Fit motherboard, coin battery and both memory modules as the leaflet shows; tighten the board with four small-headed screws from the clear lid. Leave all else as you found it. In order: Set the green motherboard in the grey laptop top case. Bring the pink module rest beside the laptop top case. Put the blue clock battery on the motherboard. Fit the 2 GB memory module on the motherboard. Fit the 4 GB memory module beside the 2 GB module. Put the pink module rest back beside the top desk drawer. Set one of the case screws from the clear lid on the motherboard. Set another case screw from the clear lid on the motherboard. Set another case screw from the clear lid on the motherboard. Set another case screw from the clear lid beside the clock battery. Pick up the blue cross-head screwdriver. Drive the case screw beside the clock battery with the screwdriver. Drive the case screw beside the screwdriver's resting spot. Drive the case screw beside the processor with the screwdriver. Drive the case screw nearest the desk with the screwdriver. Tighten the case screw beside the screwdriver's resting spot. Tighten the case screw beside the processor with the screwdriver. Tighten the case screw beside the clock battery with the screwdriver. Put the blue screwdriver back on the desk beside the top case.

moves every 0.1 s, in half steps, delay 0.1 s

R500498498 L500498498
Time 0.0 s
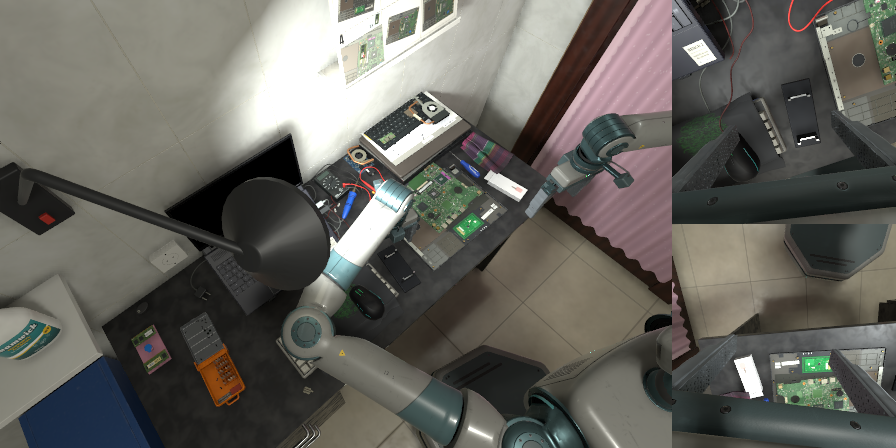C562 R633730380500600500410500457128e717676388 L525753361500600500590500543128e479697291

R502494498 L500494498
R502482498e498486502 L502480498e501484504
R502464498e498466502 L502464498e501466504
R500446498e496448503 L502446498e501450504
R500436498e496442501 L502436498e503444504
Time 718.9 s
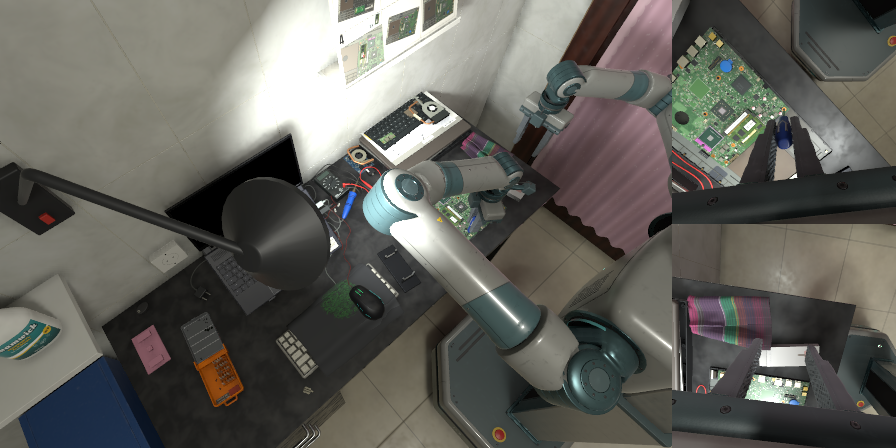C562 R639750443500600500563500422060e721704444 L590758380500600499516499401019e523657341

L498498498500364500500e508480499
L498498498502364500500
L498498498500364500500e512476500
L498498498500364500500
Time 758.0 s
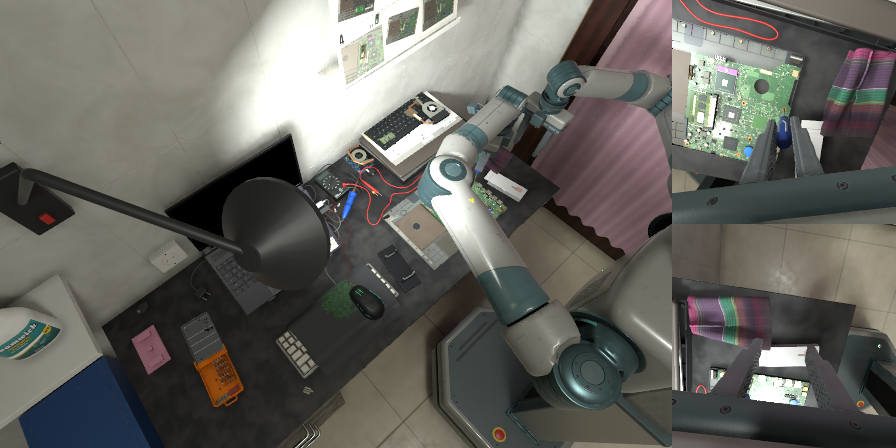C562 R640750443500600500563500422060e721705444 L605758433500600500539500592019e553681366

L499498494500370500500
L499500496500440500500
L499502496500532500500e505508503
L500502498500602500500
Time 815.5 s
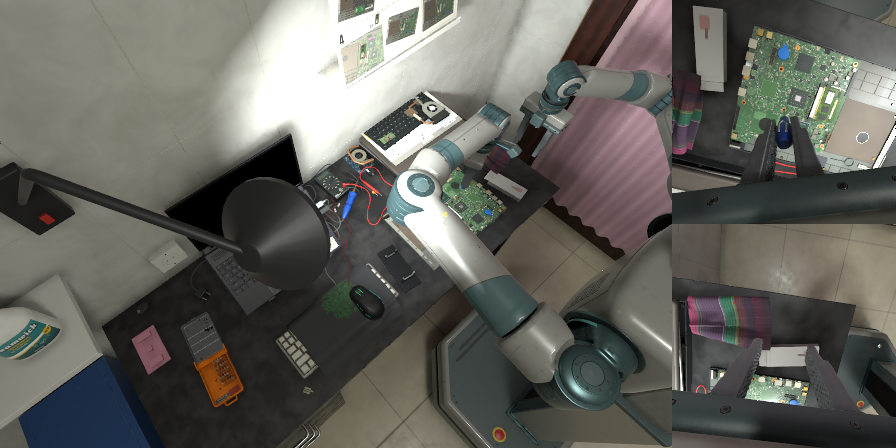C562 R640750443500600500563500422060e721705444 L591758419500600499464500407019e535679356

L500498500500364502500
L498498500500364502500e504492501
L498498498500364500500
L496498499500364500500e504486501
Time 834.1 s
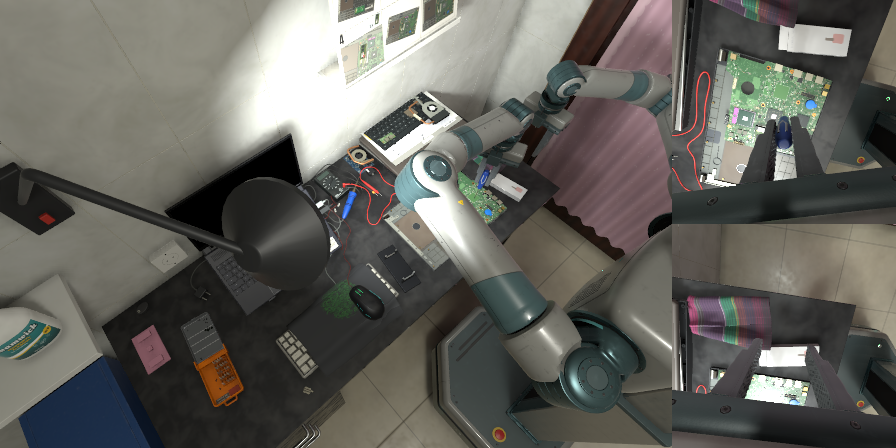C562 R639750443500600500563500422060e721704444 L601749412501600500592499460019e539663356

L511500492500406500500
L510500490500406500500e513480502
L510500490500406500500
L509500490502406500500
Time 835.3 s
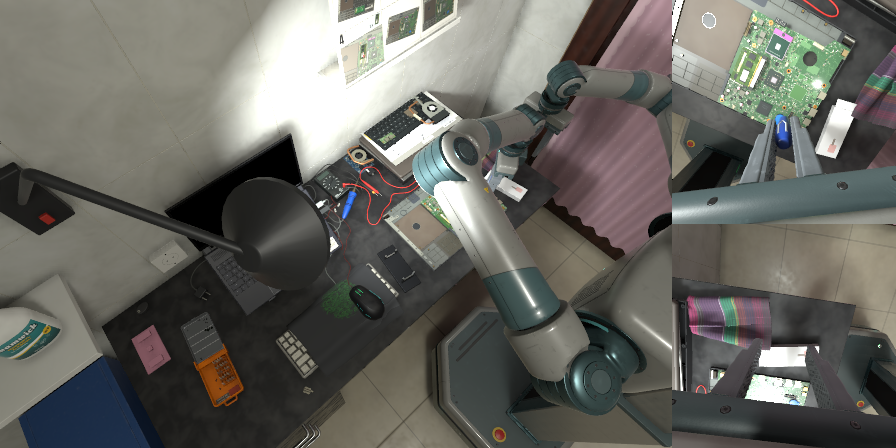C562 R640750443500600500563500422060e721704444 L606750409500600500523500597019e547651356

L503498495502474500500
hold
hold
L500498498500500500500
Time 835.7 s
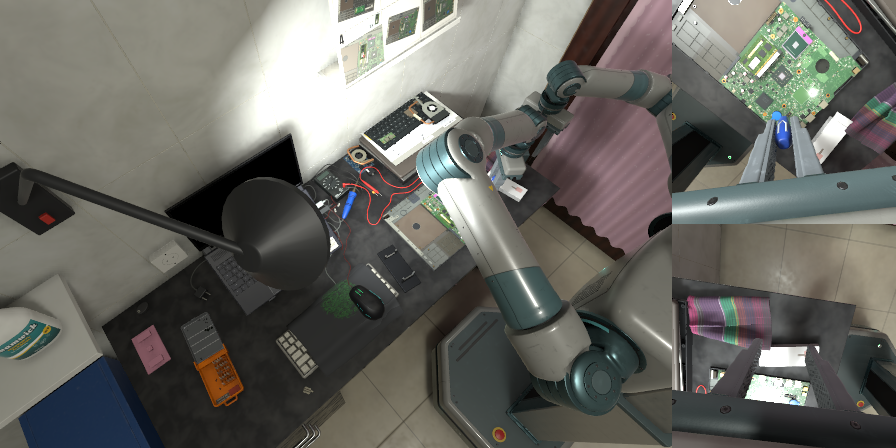C562 R640750443500600500563500422060e721704444 L607751409500600501501499600019e548649356

hold
hold
L499504496
L499510496
L499518496500498500500
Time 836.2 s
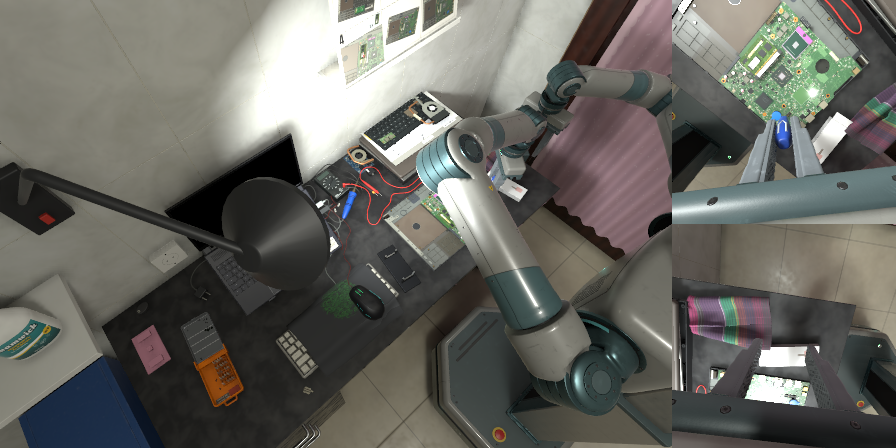C562 R640750443500600500563500422060e721704444 L607751409500600500501500600019e548649357

L500522498
L500524498
L500522498500500500500
L499514496
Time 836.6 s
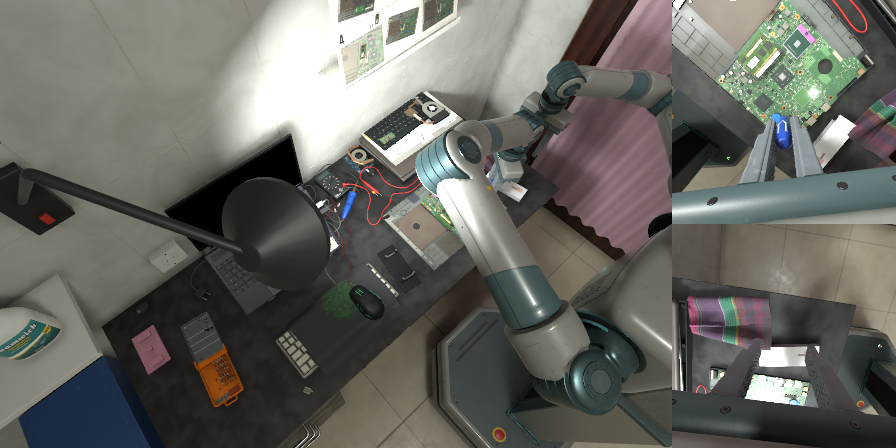C562 R640750443500600500563500422060e721704444 L607755409500600500500500600019e548652358

L499508496
hold
L500500498
hold
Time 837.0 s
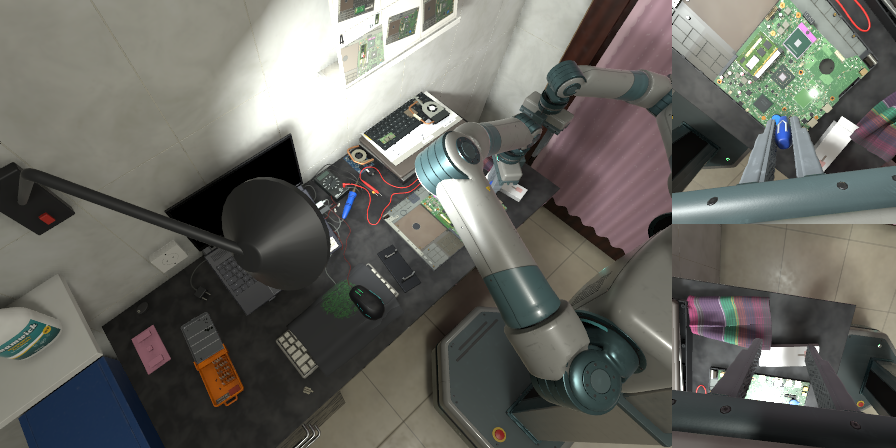C562 R640750443500600500563500422060e721704444 L607757409500600500500500600019e548653358

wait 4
L500502498
L500504498e505502503
hold
hold
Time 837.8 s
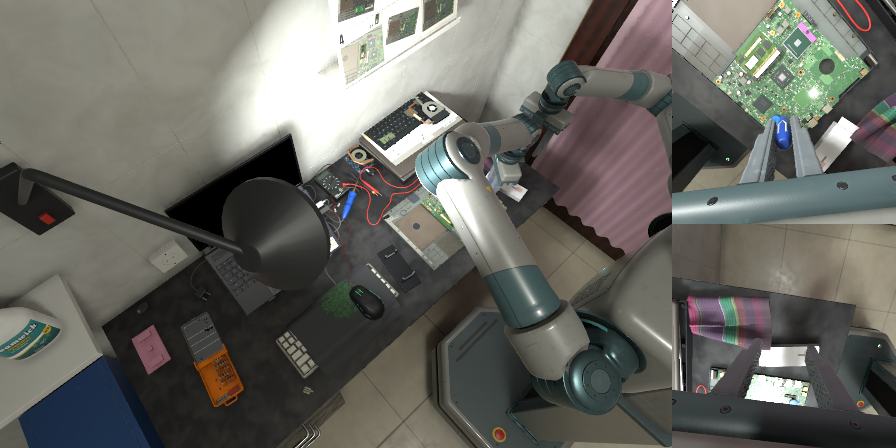C562 R639750443500600500563500422060e721704444 L607758409500600500500500600019e549653358

hold
L499500496
L499502496500508500500
L500504498500548500500
L498504498500596500500
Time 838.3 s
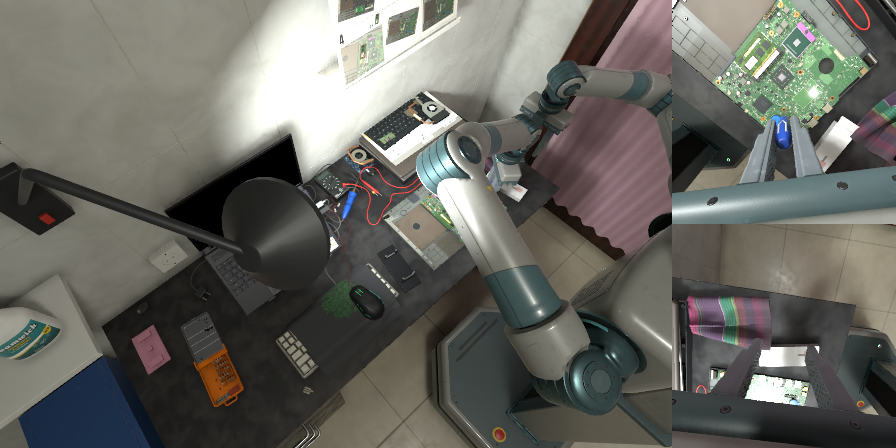C562 R640750443500600500563500422060e721704444 L607758409500600500504500600019e549653358

L498504500500628500500e485540505
L498502500498638500500
L500502500498640500500
L502502500500642500500e489536504
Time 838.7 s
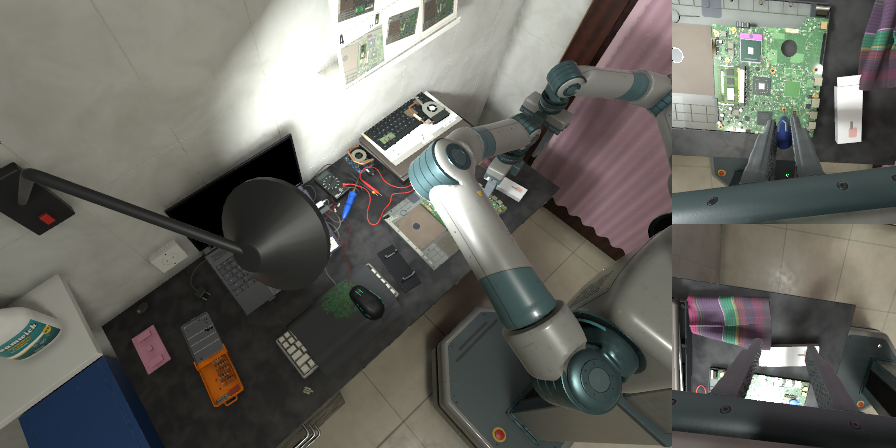C562 R640750443500600500563500422060e721704444 L607758409500600500571500570019e546658359

L502502498500640500500
L502502498500638500500
L502502498500636500500e492532503
L502502498500636500500
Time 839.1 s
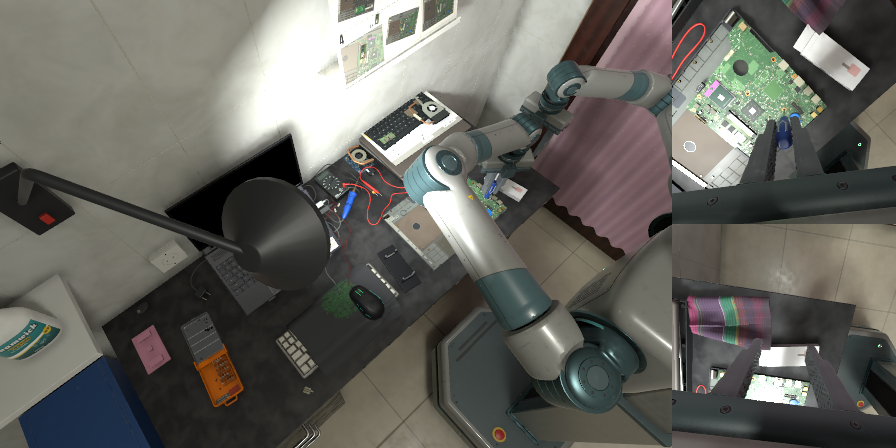C562 R640750443500600500563500422060e721704444 L607758409500600500600500491019e544664359

L501502496500636500500e494522501
L501502496500636500500
L501502496500636500500
L499502496500636500500e496526503
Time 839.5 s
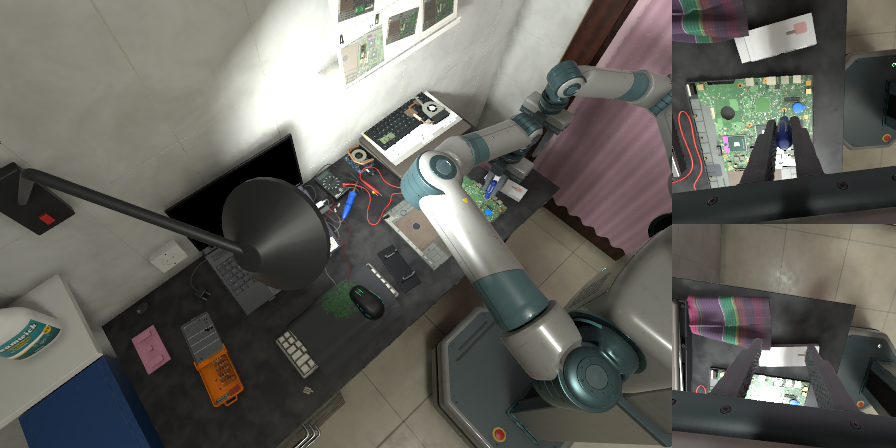C562 R640750443500600500563500422060e721704444 L608758409500600500560500420019e542668359

L499502494500636500500
L499502494502634500500e496518501
L499502494502634500500
L499502494502636500500e496518501
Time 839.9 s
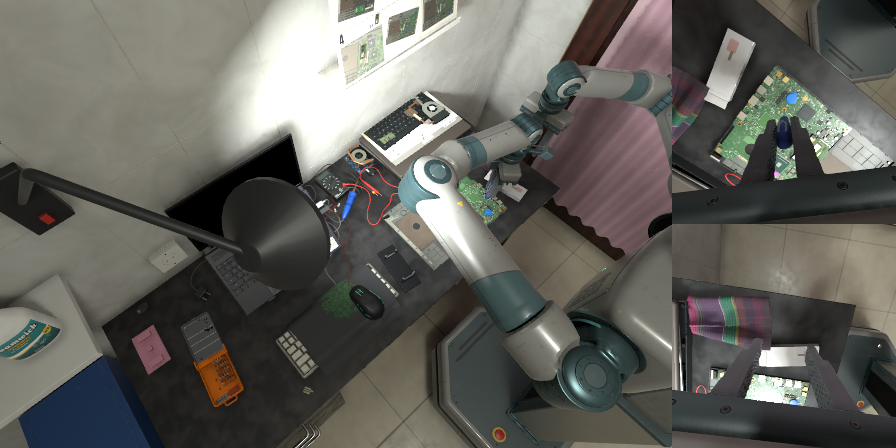C562 R640750443500600500563500422060e721704444 L608758409500600500480500402019e541672359

L497502496500636500500
L497502496500636500500e498514500
L497502496500636500500
L497502496502636500500
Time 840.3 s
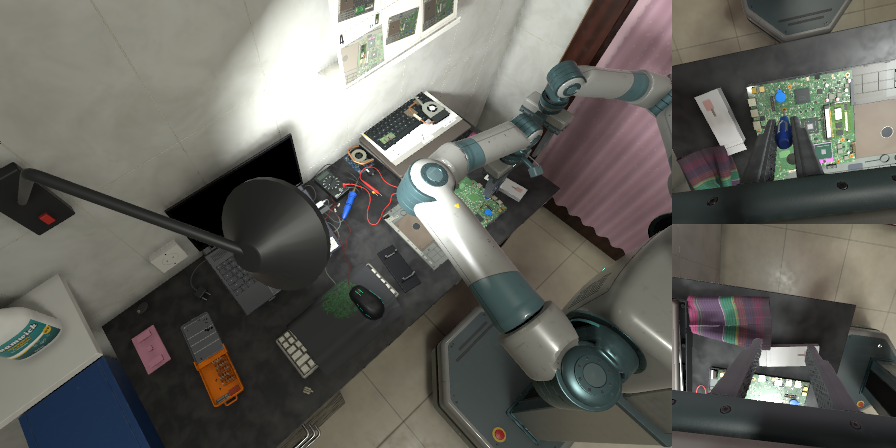C562 R640750443500600500563500422060e721704444 L608758408500600499414500449019e540674359

L495502497502636500500e494520499
L495502497500634498500
L496502499500624498500e496512499
L498502498500584500500
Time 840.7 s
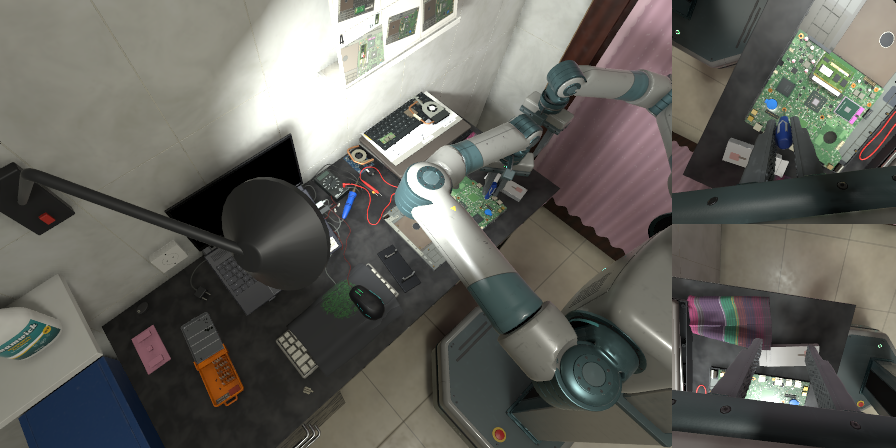C562 R639750443500600500563500422060e721704444 L607758408500600500405500530019e539677359

hold
hold
hold
L500502498500494500500
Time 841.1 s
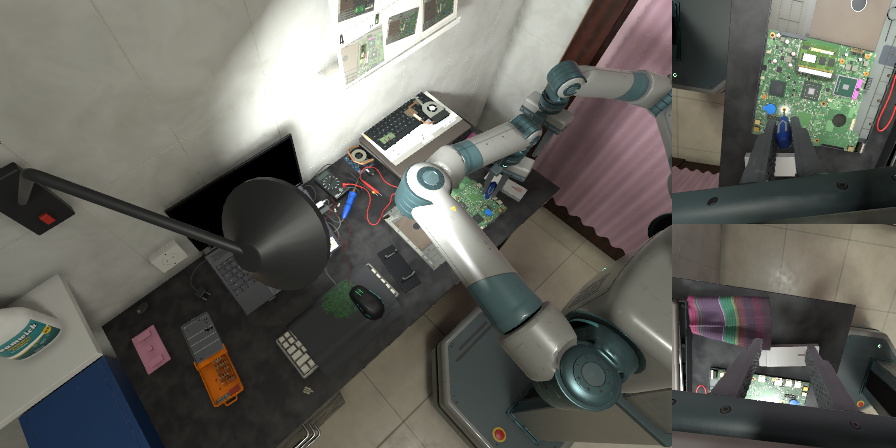C562 R640750443500600500563500422060e721704444 L607758408500600500416500554019e539677359

L500500498502454500500
L502498498502410500500
L502498498502378500500e504490501
L502498498500366500500
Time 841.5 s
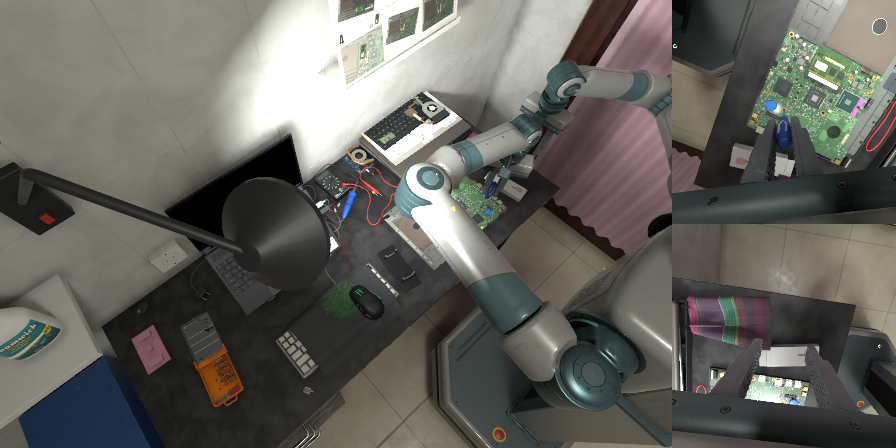C562 R640750443500600500563500422060e721704444 L607758408500600500402500522019e539677358

L502498500500364500500
L502498500500364500500e507488503
L502498500500364502500
L502498500502364502500
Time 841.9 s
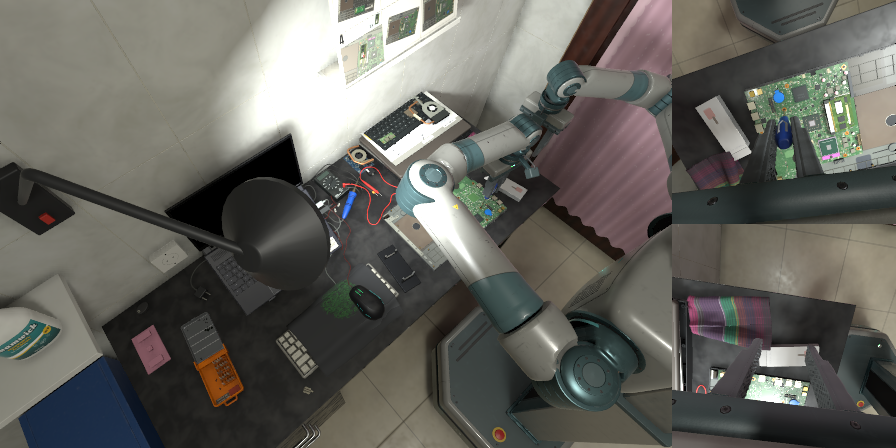C562 R639750443500600500563500422060e721704444 L608758408501600499419500442019e540675359

L502498500502364502500e509484503
L500498500502364502500
L498498502500364500500
L498498500500364500500e509486503
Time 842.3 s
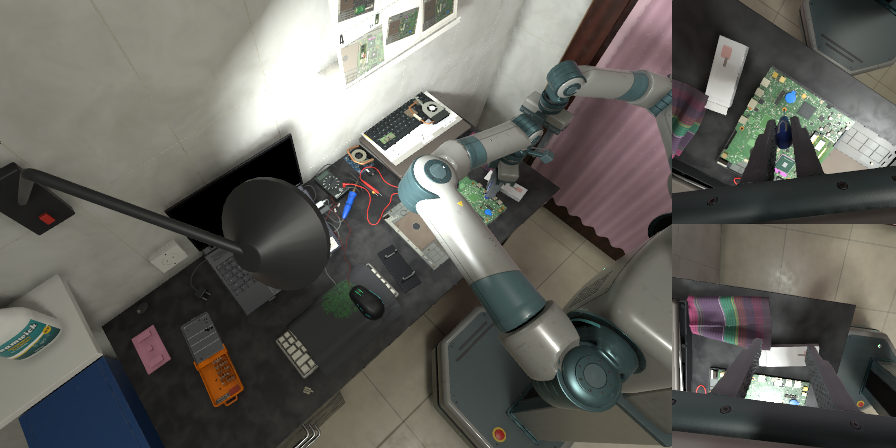C562 R640750443500600500563500422060e721704444 L608758409500600500490500400019e541671359

L498498500500364502500
L498498500502364502500
L498498498502364502500e508480501
L496498499502364500500
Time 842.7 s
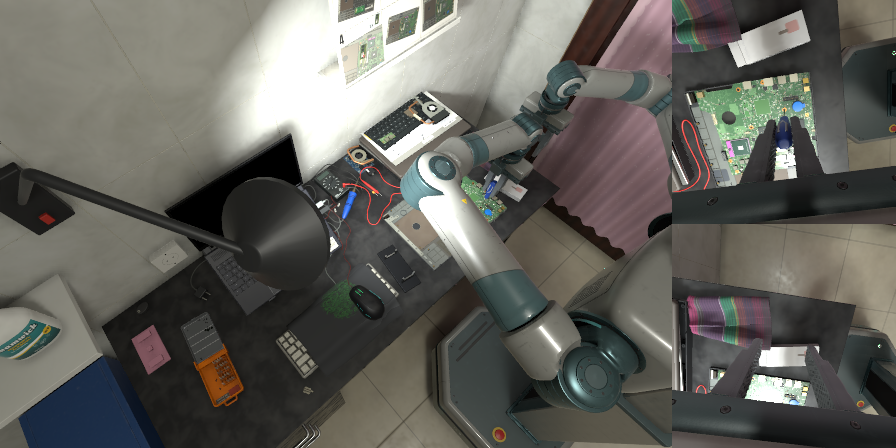C562 R640750443500600500563500422060e721704444 L608758409500600500569500427019e542669359

L496498499500366500500e510476500
L495498497500364500500
L495498497500364502500
L497498496500364502500e514474502
